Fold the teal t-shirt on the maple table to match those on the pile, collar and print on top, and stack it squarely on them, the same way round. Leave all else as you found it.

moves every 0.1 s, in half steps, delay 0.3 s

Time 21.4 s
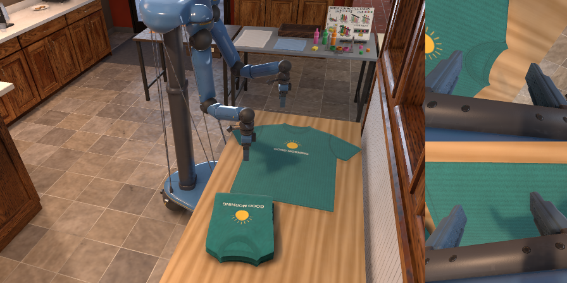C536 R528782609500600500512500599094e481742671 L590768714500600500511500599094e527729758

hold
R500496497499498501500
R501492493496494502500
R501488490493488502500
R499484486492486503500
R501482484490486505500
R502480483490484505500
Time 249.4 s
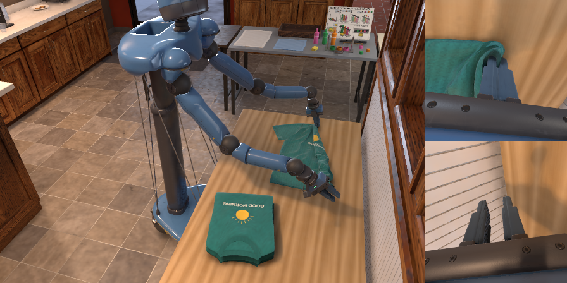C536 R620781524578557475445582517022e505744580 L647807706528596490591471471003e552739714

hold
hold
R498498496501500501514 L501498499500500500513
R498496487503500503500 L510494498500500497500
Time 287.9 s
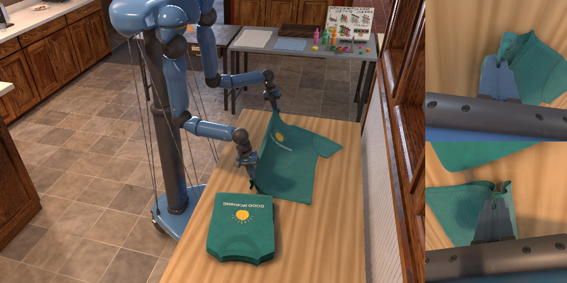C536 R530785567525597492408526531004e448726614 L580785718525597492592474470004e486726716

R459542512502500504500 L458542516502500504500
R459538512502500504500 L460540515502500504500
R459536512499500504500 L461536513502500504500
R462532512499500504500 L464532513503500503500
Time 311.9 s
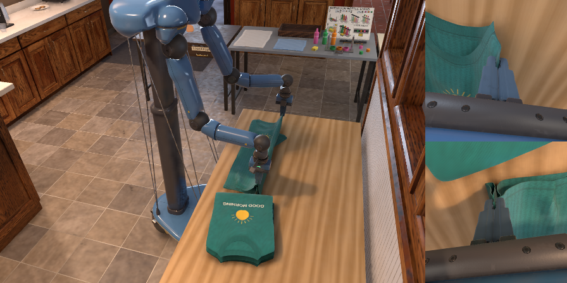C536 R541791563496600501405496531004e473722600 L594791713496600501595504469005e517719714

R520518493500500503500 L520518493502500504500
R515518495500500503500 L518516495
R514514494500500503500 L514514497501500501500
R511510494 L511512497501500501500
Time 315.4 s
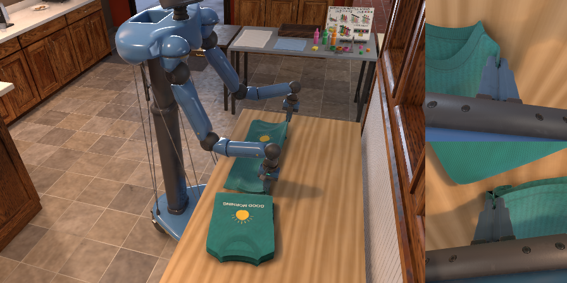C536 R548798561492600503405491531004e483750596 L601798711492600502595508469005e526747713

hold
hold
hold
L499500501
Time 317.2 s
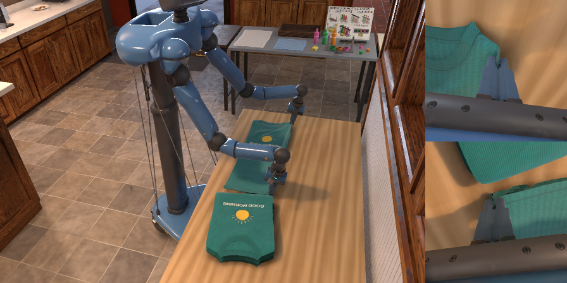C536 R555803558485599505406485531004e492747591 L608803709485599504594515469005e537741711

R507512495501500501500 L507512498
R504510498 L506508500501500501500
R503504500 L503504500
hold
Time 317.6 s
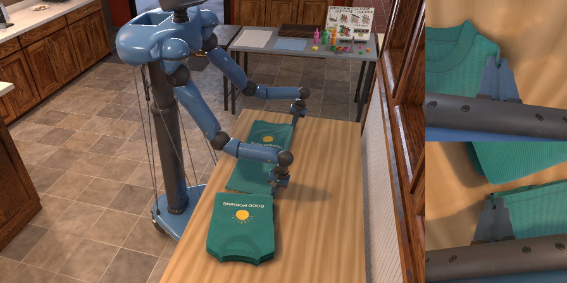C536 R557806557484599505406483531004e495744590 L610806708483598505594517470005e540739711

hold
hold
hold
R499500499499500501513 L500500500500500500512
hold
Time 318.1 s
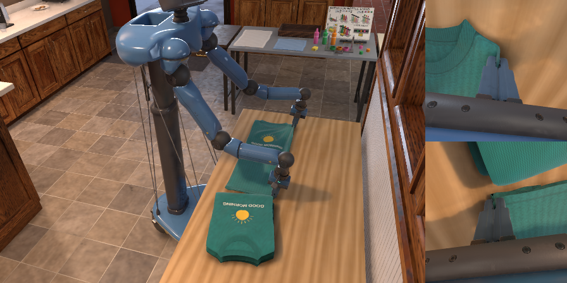C536 R558807558484599505406483531004e496744590 L610807708483598505594518470005e541738711

hold
hold
hold
hold
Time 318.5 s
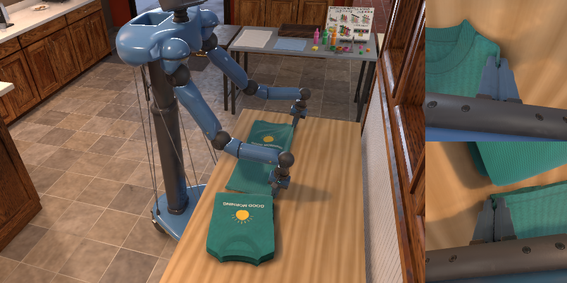C536 R558807557483598505407483531017e496744590 L610807708483598505594518470009e541738711

R501500501500498500521 L500498500500500500521
R510498498500498497500 L510498498498500496500
R520496493498500493520 L520496493498500493521
R521490492497502492500 L521490492498500493500
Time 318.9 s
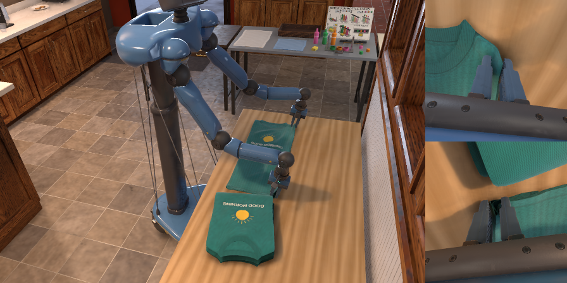C536 R558807557483598505406483530031e496744590 L610807708483598505594518470031e541738711

R520484493497500492509 L521484492497500492508
R515474495498500490500 L518472495497500492500
R511462497500500492500 L513460495497500492503
R513458501498498493500 L502458491497498492500
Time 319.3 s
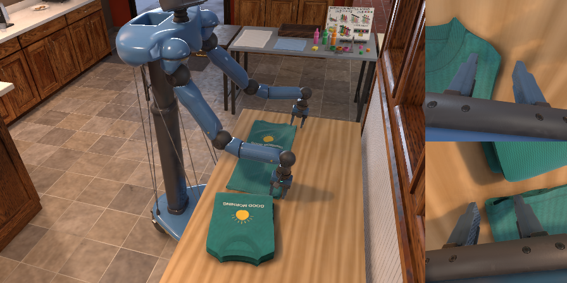C536 R562805556489599503406489531060e497743589 L615805706489599504594512469059e542737710

R515462508497494492504 L492464488498496493500
R518464519497488492500 L483466474498490493500
R520466529498484493500 L477466460498482493500
R523472537500480494500 L470474453498480493500
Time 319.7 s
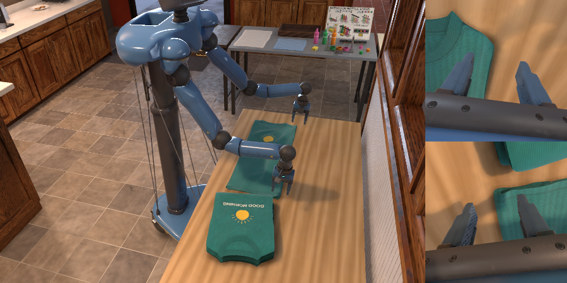C536 R565796556496600501404495529064e496744590 L616796704495600501595505471062e539740710

R523482540500478497500 L467482448498480496500
R522490539499480499500 L467490448500480500500
R520496537500482500500 L470498450500480500500
R520500537500482500500 L468502452500480500500
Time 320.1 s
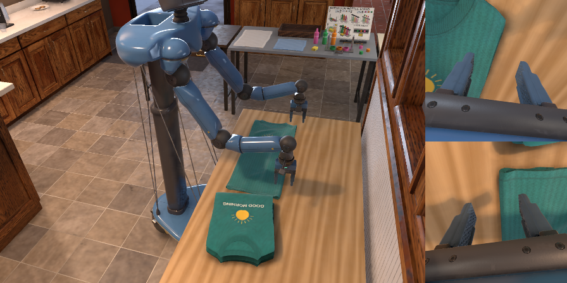C536 R570790564500600500401500515064e497744593 L610790694500600500599500485062e532745707

R523500537500480500500 L467500451499482501500
R522500539500480500500 L465500446499482501500
R519500539501482499500 L465500446500480500500
R519500539501482499500 L464500448500480500500
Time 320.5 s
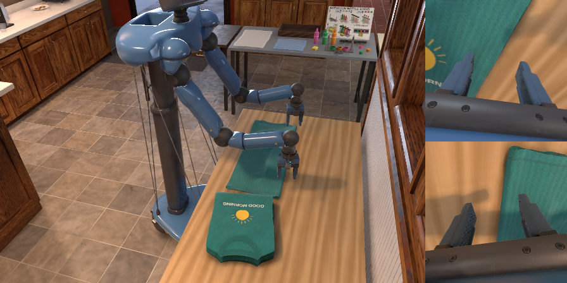C536 R575790572500600500400500500064e500743597 L602790683500600500600500500062e527747703

R522500539500480500500 L462500446500482500500
R522500539500482500500 L465500446500482500500
R519500539500482500500 L464502448499482501500
R517502537500482500500 L464502448499484501500
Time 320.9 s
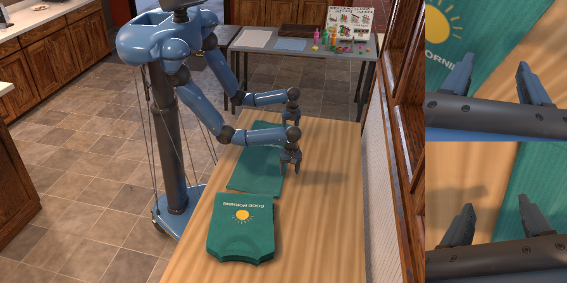C536 R580790581500600500401500485064e503742600 L594790671500600500599500515062e522749699

R517500537500484500500 L465500449500484500500
R516500536500484500500 L467500451500484500500
R514502535501484499500 L465502452500484500500
R514502532501486499500 L467502456499486499500
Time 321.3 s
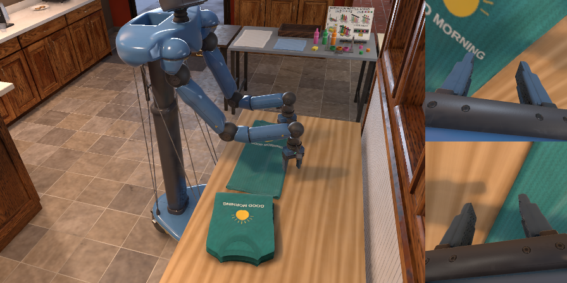C536 R584791590500600500404499472064e506740603 L586791659500600500596500528062e518750696

R511502529500488500500 L468502458497488500500
R511500529500488500500 L471502460499488501500
R510502528500488500500 L474502463500488500500
R508502524500490500500 L476502464500490500500
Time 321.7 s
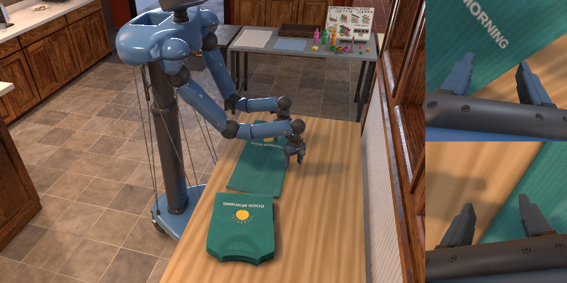C536 R587791597500600500408500461064e508739606 L579791649500600500592500539062e515751693

R508502521500492500500 L477502468500492500500
R507502520500492500500 L480500474500492500500
R505500518500492500500 L482500478499492501500
L488500486
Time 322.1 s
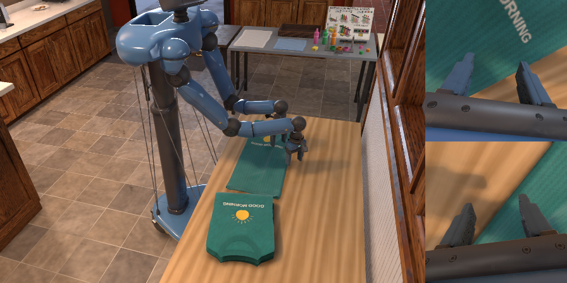C536 R589792602500600500411500454064e510738608 L574792641500600500589500546062e513750690

hold
R500500500 L500500500
hold
hold
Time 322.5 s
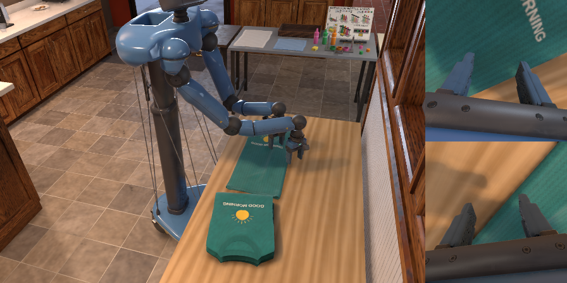C536 R590792605500600500413500451064e510737609 L571792638500600500587501549062e513750689

B499497504
B497491511
B494483521
B492476531
B490470539
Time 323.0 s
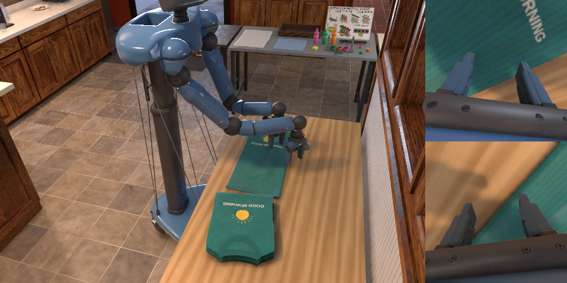C536 R590792606500600500414499449064e510737609 L571792638499600499586501550062e511750689

B488464546
B487459552
B486456558
B486453562
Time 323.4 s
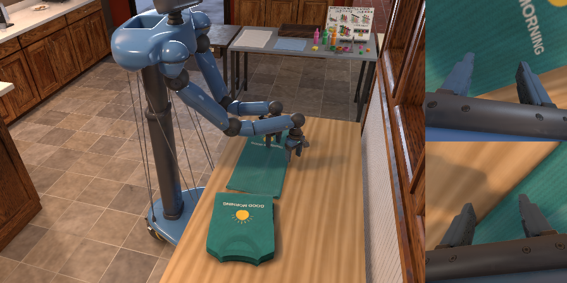C536 R589792611500600500420500440064e509737605 L566792642500600499580501560062e501750685

B485450565
B485449567
B485450566
B485451564
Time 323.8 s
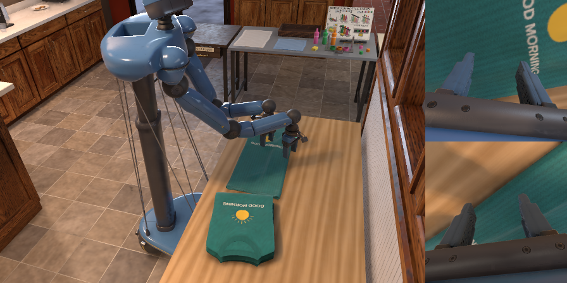C536 R585792621500600499433500426064e508737600 L557792646500600499567501574062e485750676

B486453562
B487456558
B487460552
B488465546
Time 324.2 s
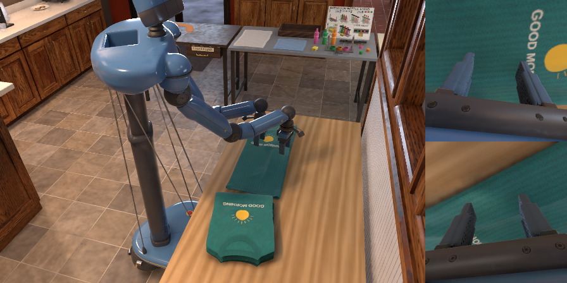C536 R580792630500600500449500414064e509737594 L547792649500600499551501586062e471750664

B491471538
B493478530
B494485521
B497492511
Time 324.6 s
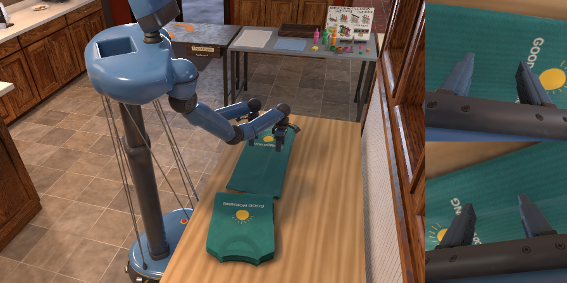C536 R575792635500600500463500407064e510737589 L540792649500600500538500593062e462750653

hold
hold
hold
hold
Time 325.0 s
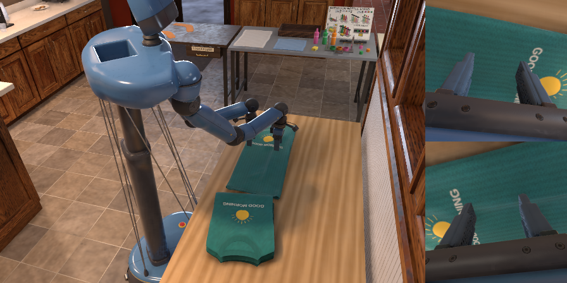C536 R574792637500600500466500406064e511737588 L538792649500600499534500594062e460750650

hold
R499506499 L501506499
R499516499 L503516497
R497524500 L506524497
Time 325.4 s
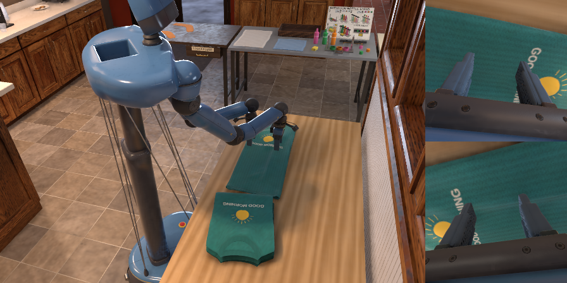C536 R574792637500600500466500406064e511737588 L538792650500600499534501594062e460750650

R499528501 L508530497
R497532500 L508532497
R497532500 L507532495
R497532500 L507532495501500499500
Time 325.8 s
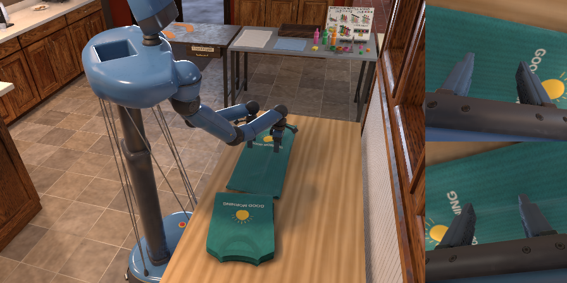C536 R573797637500600500466500406064e510737588 L540797649500600499534501594062e461750650

R497530500 L508530497
R497524500 L507524498
R497520500 L506518497
R499518501 L503516497
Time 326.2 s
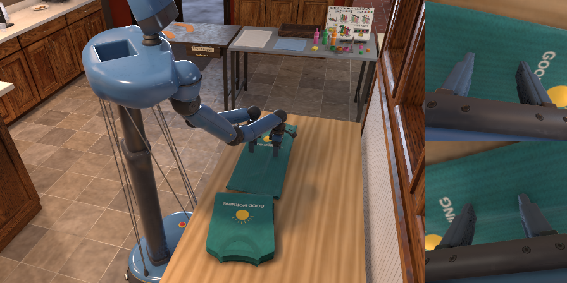C536 R573804637500600500466500406064e510737588 L541804648500600500534500594062e461750650

R500516500 L499516499
R500512500 L500514500
R499508499 L500510500
R499506499
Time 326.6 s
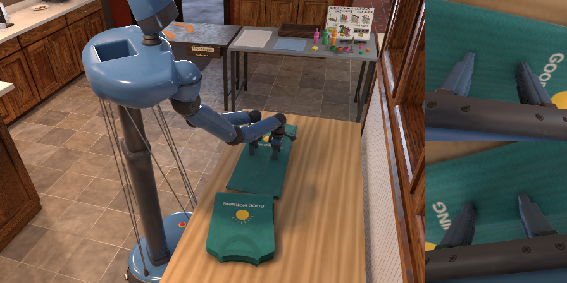C536 R573809637500600500466500406064e511737589 L542809648500600500534500594062e462750650

hold
R500504500501500501500
hold
hold
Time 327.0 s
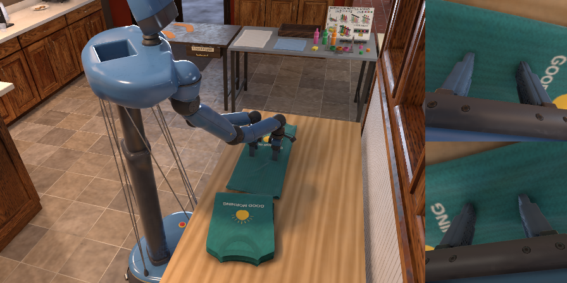C536 R573809637500600500466500406064e511737589 L542809648501600500534500594062e462749650

R499504499500500500495 L499504501501500501497
hold
hold
hold
R500504500
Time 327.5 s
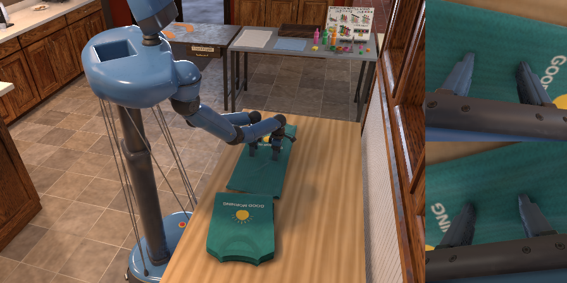C536 R573809637500600500466500406064e511737589 L542809648500600500534500594062e462749650

hold
hold
R500504500500500500496 L500504500500500500495
hold
hold
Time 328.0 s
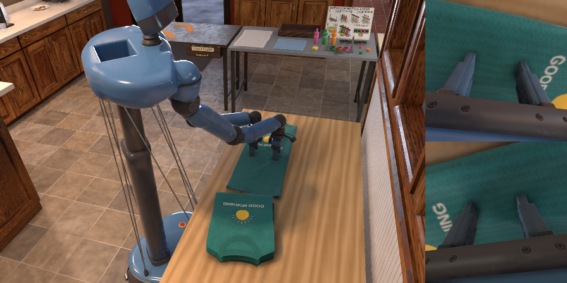C536 R573809637500600500466500406059e511737589 L542809648500600500534500594060e462749650

hold
hold
hold
R500504500500500500496 L499504501500500500496
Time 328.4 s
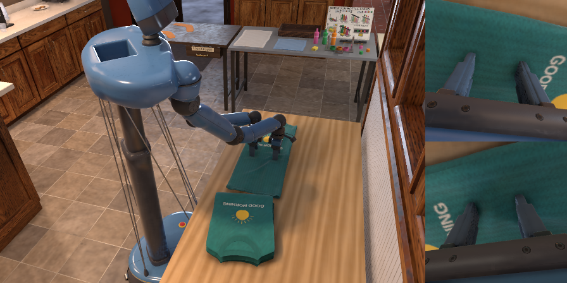C536 R573809637500600500466500406055e511737589 L542809648500600500534500594055e462749650

hold
hold
hold
hold
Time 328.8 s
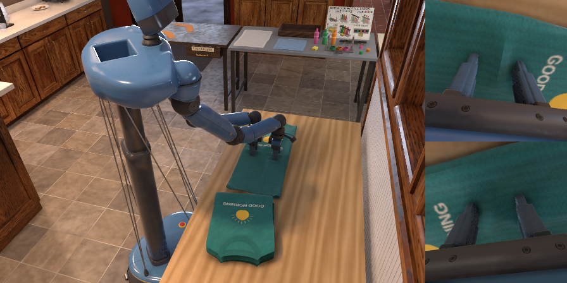C536 R573809637500600500466500406055e511737589 L542809648501600500534500594051e462749650

hold
R499504499500500500496 L500504500500500500496
hold
hold
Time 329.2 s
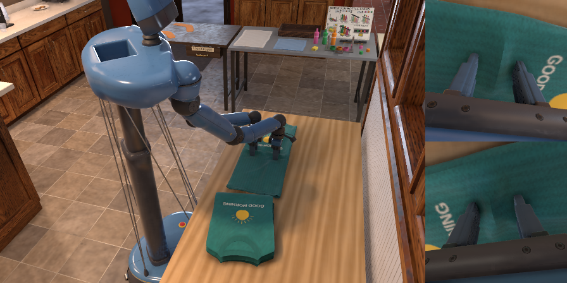C536 R573809637500600500466500406051e511737589 L542809648501600500534500594051e462749650

R500504500
R500504500500500500495 L499504501501500501496
hold
hold
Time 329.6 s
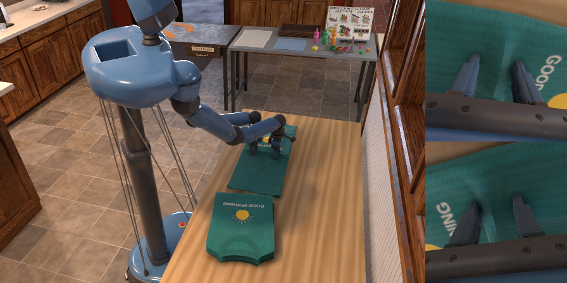C536 R573809637501600500466500406048e511737589 L542809648501600500534500594047e462749650

R500504500500500503496 L499504501500500500495
hold
R500504500500500500500
hold
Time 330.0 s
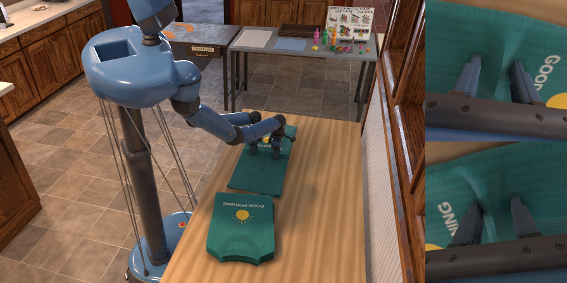C536 R573809637500600500467500406039e511737589 L542809648500600500534499594039e462749650

R499504499500500500496 L500504500499500501496
hold
hold
hold
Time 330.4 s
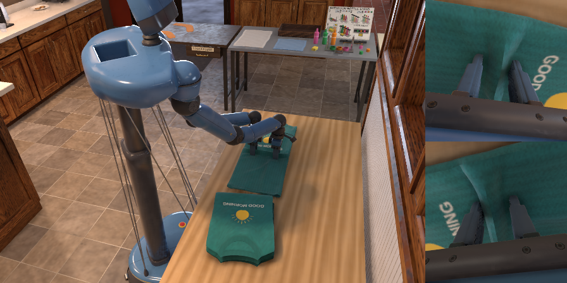C536 R573809637500600500467500406035e511737589 L542809648500600500534500594035e462749650

R500504500500500500496 L499504501500500500495
hold
hold
hold
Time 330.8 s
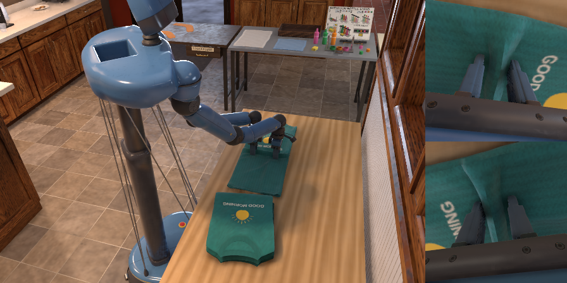C536 R573809637500600500467500406032e511737589 L542809648500600500534500594031e462749650

R500504500500500500495 L499504499500500500496
hold
hold
hold
R499504499500500500496 L499504501501500501496
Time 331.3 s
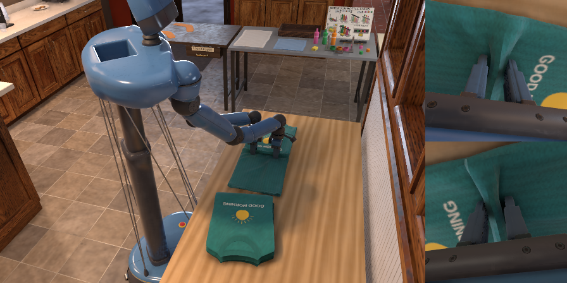C536 R573809637500600500467501406027e511737589 L542809648501600500534500594027e462749650

hold
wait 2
R500504500499500501495 L500504500500500500495
hold
hold
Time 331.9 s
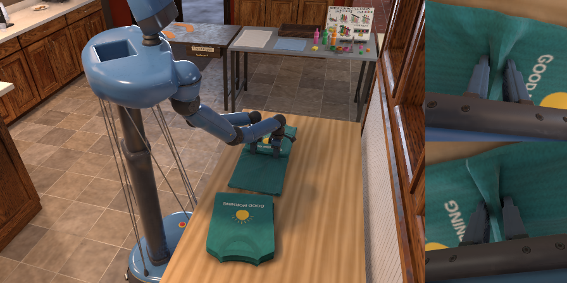C536 R573809637501600501467501406023e510737588 L542809648500600500534499594023e462749650

hold
R499504499500500500496 L500504500500500500496
hold
hold
